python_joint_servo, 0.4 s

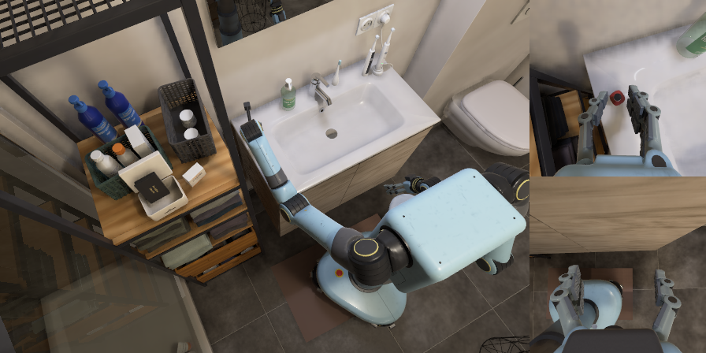R joints -35 -1 131 0 -63 -1, 278 -239 713, 50 0 -86, 1 -100 0, 104. L joints 53 11 74 21 -91 161, 715 285 988, 55 -19 -82, -34 -94 -1, 34. Torso joints 412. Camera 19 517 2094, 39 -15 -91, -46 -89 -5
right.servo_j([-0.616, -0.014, 2.289, -0.004, -1.094, -0.017])
right.gripper.move(0.104)
left.servo_j([0.930, 0.190, 1.285, 0.373, -1.589, 2.804])
left.gripper.move(0.034)
torso.move(0.412)

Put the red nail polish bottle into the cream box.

left.servo_j([0.930, 0.188, 1.280, 0.371, -1.583, 2.802])
left.gripper.move(0.000)
